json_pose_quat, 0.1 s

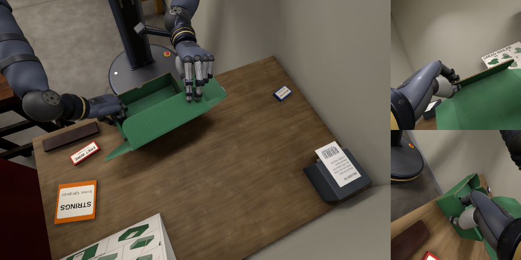R 603 -260 35, 22 8 -97, -35 94 0, 5, tips 16 34 124, 23 56 125, 6 52 124, -10 43 54, -22 42 51. L 732 -71 219, 78 -30 -55, -59 -3 -81, 0, tips 15 -40 124, 23 -52 125, 5 -53 124, -10 -43 56, -22 -42 51. Base. Camera 957 -207 631, -32 23 -92, 48 87 5
{"right": {"position": [0.603, -0.260, 0.035], "rotation": [0.117, -0.177, 0.977, 0.022], "gripper": 0.005, "thumb": [0.016, 0.034, 0.124], "index": [0.023, 0.056, 0.125], "middle": [0.006, 0.052, 0.124], "ring": [-0.010, 0.043, 0.054], "little": [-0.022, 0.042, 0.051]}, "left": {"position": [0.732, -0.071, 0.219], "rotation": [0.218, -0.581, 0.662, -0.421], "gripper": 0.000, "thumb": [0.015, -0.040, 0.124], "index": [0.023, -0.052, 0.125], "middle": [0.005, -0.053, 0.124], "ring": [-0.010, -0.043, 0.056], "little": [-0.022, -0.042, 0.051]}, "base": [0.000, 0.000, 0.000]}

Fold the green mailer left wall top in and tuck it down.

{"right": {"position": [0.601, -0.261, 0.025], "rotation": [0.111, -0.178, 0.977, 0.024], "gripper": 0.000, "thumb": [0.016, 0.052, 0.118], "index": [0.022, 0.050, 0.122], "middle": [0.005, 0.047, 0.122], "ring": [-0.010, 0.043, 0.057], "little": [-0.022, 0.042, 0.052]}, "left": {"position": [0.747, -0.072, 0.192], "rotation": [0.228, -0.574, 0.660, -0.427], "thumb": [0.017, -0.073, 0.106], "index": [0.019, -0.033, 0.115], "middle": [0.005, -0.036, 0.114], "ring": [-0.011, -0.042, 0.056], "little": [-0.021, -0.042, 0.051]}}
